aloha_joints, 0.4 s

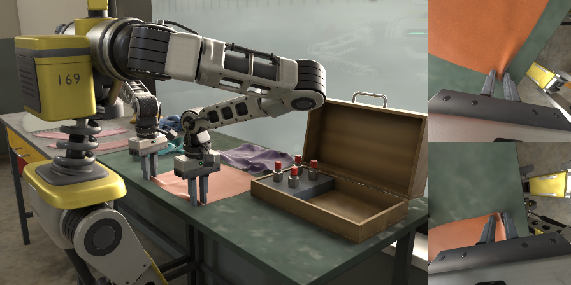R joints 76 32 -123 133 -128 71 25, 219 -111 773, 0 0 -100, -100 7 0, 19. L joints 67 41 -114 135 49 -78 24, 215 129 774, 0 0 -100, -98 -19 0, 19. Torso joints 405. Base. Camera -343 -896 1207, 59 76 -28, 78 -62 -1
[1.162, 0.717, -1.988, 2.364, 0.851, -1.354, 0.417, 0.17, 1.332, 0.567, -2.141, 2.328, -2.228, 1.244, 0.437, 0.17, 0.405, 0.000, 0.000, 0.000]

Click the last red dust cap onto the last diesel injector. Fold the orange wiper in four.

[1.168, 0.728, -1.982, 2.348, 0.861, -1.340, 0.398, 0.07, 1.336, 0.577, -2.138, 2.308, -2.220, 1.230, 0.416, 0.07, 0.404, 0.000, 0.000, 0.000]
